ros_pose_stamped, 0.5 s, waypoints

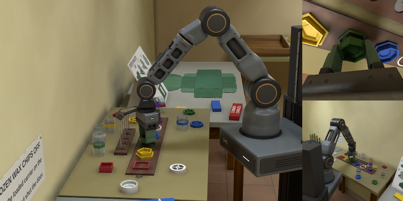R 473 -101 47, 0 0 -100, 11 -99 0, 48. Base. Camera 955 1569 758, -27 -91 -31, -95 30 -3
pose: {position: {x: 0.4728, y: -0.1008, z: 0.0472}, orientation: {x: 0.999, y: 0.053, z: -0.002, w: 0.001}}
gripper: {position: 0.0480}
base: {forward: 0.0000, left: 0.0000, turn_left: 0.000}

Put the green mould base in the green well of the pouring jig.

pose: {position: {x: 0.4724, y: -0.1007, z: 0.0367}, orientation: {x: 0.999, y: 0.054, z: 0.000, w: 0.000}}
gripper: {position: 0.0382}
